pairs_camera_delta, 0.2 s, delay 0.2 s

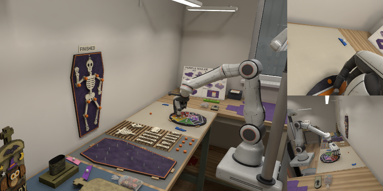R 242 148 1798, -6 95 29, -8 -30 95, 2, tips 24 50 153, 26 83 155, 9 64 89, -15 61 80, -32 59 73. Base. Camera 641, 5 -96 -28

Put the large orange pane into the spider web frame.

position x=+0 y=-6 z=-2 rotation rx=+0.0 ry=+0.0 rz=-0.1 grip=+6 thumb thumb_x=+0 thumb_y=-5 thumb_z=+0 index index_x=-1 index_y=+3 index_z=+0 middle middle_x=+0 middle_y=+0 middle_z=+0 ring ring_x=+1 ring_y=+0 ring_z=+0 little little_x=+1 little_y=+0 little_z=+0 | base forward=+0 left=+0 turn_left=+0.0
